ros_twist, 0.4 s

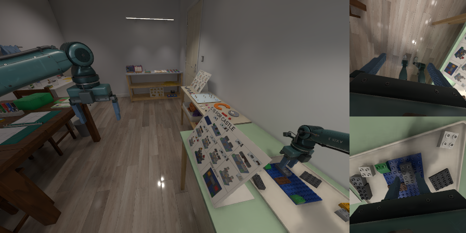R 389 -643 58, 0 0 -100, -5 -100 0, 40. L 533 184 345, 0 0 -100, 0 -100 0, 110. Base. Camera 118 -17 570, 85 -16 -51, -19 -98 0

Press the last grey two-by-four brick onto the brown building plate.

right_twist: {linear: {x: 0.000, y: 0.000, z: 0.003}, angular: {x: 0.00, y: 0.00, z: 0.00}}
right_gripper: {position: 0.040}
left_twist: {linear: {x: 0.000, y: 0.000, z: 0.000}, angular: {x: 0.00, y: 0.00, z: 0.00}}
left_gripper: {position: 0.110}
cmd_vel: {linear: {x: -0.010, y: 0.000}, angular: {z: 0.000}}
